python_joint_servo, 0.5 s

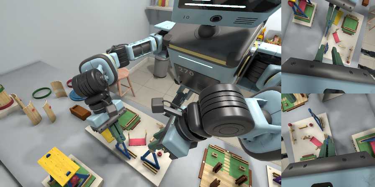R joints 119 10 -71 54 -80 84 -52, 643 1 920, -5 49 -87, 100 10 0, 3. L joints 126 36 -77 86 -76 77 -24, 602 111 982, 14 -48 -86, -97 -26 -1, 25. Torso joints 324. Base. Camera 784 217 1326, -57 -52 -64, -69 72 2
right.servo_j([2.069, 0.176, -1.244, 0.948, -1.399, 1.465, -0.911])
right.gripper.move(0.003)
left.servo_j([2.200, 0.627, -1.344, 1.508, -1.334, 1.349, -0.417])
left.gripper.move(0.025)
torso.move(0.324)
base.move(0.000, 0.000, 0.000)

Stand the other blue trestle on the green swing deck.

right.servo_j([2.107, 0.205, -1.233, 1.003, -1.396, 1.476, -0.812])
right.gripper.move(0.000)
left.servo_j([2.173, 0.627, -1.350, 1.522, -1.347, 1.324, -0.411])
